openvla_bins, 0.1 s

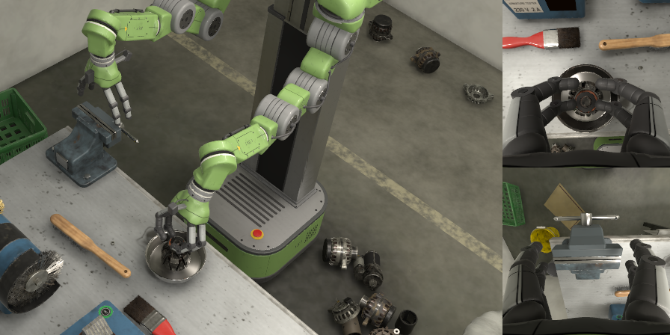R -390 -171 2029, -12 66 74, 74 56 -38, 126, tips 18 -74 147, 18 74 147, -18 74 147, -18 -74 147. L -191 185 1832, -46 81 37, -70 -58 41, 20, tips 18 19 129, 18 -17 128, -18 -21 130, -18 22 130. Camera 1596, 12 -66 -74

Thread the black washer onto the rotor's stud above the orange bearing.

128 128 128 128 128 128 255 128 128 128 128 128 128 128 128 128 128 128 128 128 128 128 128 128 128 68 128 128 128 128 128 128 128 127 128 128 129 128
